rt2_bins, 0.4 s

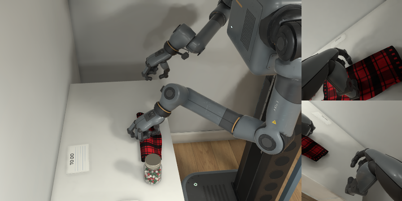R 371 -198 106, 1 -1 -100, 100 -1 1, 16, tips 17 24 108, 26 69 109, 6 44 75, -13 41 66. L 435 37 5, 0 0 -100, -97 -23 0, 28, tips 17 -15 108, 27 -77 109, 6 -43 75, -13 -40 67. Camera 507 854 857, -9 -77 -63, -99 10 1

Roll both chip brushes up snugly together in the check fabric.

0 128 128 128 128 128 128 212 128 128 128 128 128 128 128 128 128 128 128 128 128 128 126 128 128 128 191 128 125 128 128 131 128 128 128 128 128 128 128
